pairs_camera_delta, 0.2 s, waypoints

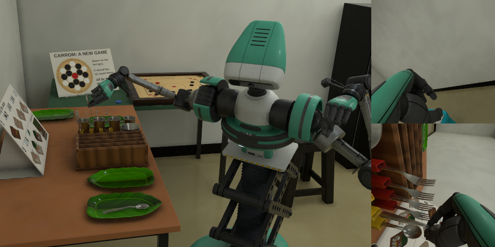R -427 -86 1882, -82 56 -7, 27 27 -93, 0, tips 16 35 124, 17 55 126, 6 44 68, -10 41 61, -21 40 55. L 427 25 1273, -35 94 -2, 55 22 81, 8, tips 15 -30 125, 15 -63 126, 7 -44 74, -10 -40 66, -21 -39 59. Base. Camera 816, 4 -93 -36

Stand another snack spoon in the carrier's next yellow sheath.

R: position x=+0 y=+8 z=+4 rotation rx=+0.3 ry=-1.6 rz=+2.3 thumb thumb_x=+1 thumb_y=+5 thumb_z=-2 index index_x=+1 index_y=-5 index_z=-1 middle middle_x=+0 middle_y=+0 middle_z=+1 ring ring_x=+0 ring_y=-1 ring_z=+1 little little_x=+0 little_y=+0 little_z=+0 | L: position x=+0 y=+0 z=+0 rotation rx=+0.1 ry=-0.1 rz=+0.2 grip=+1 thumb thumb_x=+1 thumb_y=+1 thumb_z=+0 index index_x=+0 index_y=-1 index_z=+0 middle middle_x=+0 middle_y=+0 middle_z=+0 ring ring_x=+0 ring_y=+0 ring_z=+0 little little_x=+0 little_y=+0 little_z=+0 | base forward=+0 left=+0 turn_left=+0.0
